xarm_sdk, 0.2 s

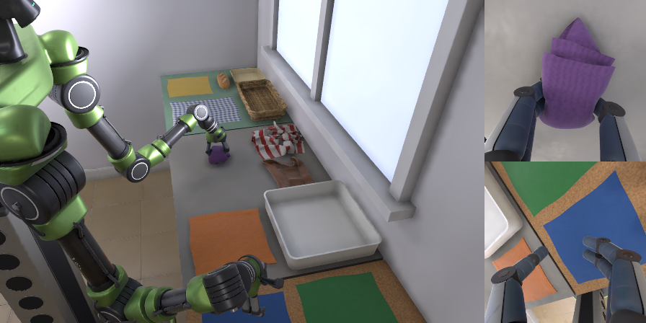R 506 -332 153, 32 12 -94, -47 -84 -27, 53, tips 0 -35 145, 12 35 146, -12 34 146. L 533 465 20, 0 0 -100, 97 -23 0, 13, tips 0 19 147, 12 -10 148, -12 -12 148. Base. Camera 338 -842 975, 19 78 -60, 97 -24 -1
right.set_servo_cartesian([506.3, -331.7, 152.5, -164.0, -12.1, -32.6])
right.set_gripper_position(354)
right.move_thumb(0.0, -35.2, 145.3)
right.move_index(11.5, 34.5, 146.2)
right.move_middle(-11.5, 34.3, 146.5)
left.set_servo_cartesian([532.8, 465.2, 19.6, 179.8, -0.2, 76.8])
left.set_gripper_position(90)
left.move_thumb(0.0, 19.4, 146.7)
left.move_index(11.5, -10.2, 148.1)
left.move_middle(-11.5, -11.8, 148.2)
base.move(0.0, 0.0, 0.0)

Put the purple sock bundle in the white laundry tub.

right.set_servo_cartesian([506.3, -331.7, 152.5, -163.9, -12.1, -32.7])
right.set_gripper_position(355)
right.move_thumb(0.0, -35.3, 145.3)
right.move_index(11.5, 34.7, 146.2)
right.move_middle(-11.5, 34.2, 146.4)
left.set_servo_cartesian([533.0, 465.3, 18.5, 179.8, -0.1, 76.8])
left.set_gripper_position(0)
left.move_thumb(0.0, 1.5, 139.0)
left.move_index(11.5, 5.7, 141.3)
left.move_middle(-11.5, 2.6, 141.5)
base.move(0.0, 0.2, 0.0)
